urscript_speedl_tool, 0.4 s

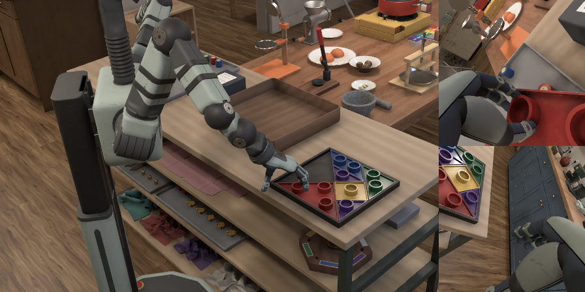R 90 834 1122, 0 100 0, 99 0 11, 81, tips 13 -10 103, 18 89 104, 3 90 105, -11 90 102. L -235 922 2171, 2 100 2, -75 3 -66, 30, tips 16 -22 105, 22 -66 106, 2 -63 105, -8 -34 56. Base. Camera 1039, -5 53 85, 100 9 0

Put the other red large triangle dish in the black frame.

speedl(in_tool([0.000, 0.000, 0.000, 0.00, 0.00, 0.00]), a=5) # right
rq_move(0) # right
set_thumb([0.000, 0.000, 0.000]) # right
set_index([0.000, 0.000, 0.000]) # right
set_middle([0.000, 0.000, 0.000]) # right
set_ring([0.000, 0.000, 0.000]) # right
speedl(in_tool([0.225, -0.034, -0.018, 0.00, 0.02, 0.36]), a=5) # left
rq_move(206) # left
set_thumb([0.000, 0.000, 0.000]) # left
set_index([0.000, 0.000, 0.000]) # left
set_middle([0.000, 0.000, 0.000]) # left
set_ring([0.000, 0.000, 0.000]) # left
set_base([0.000, 0.000, 0.000])
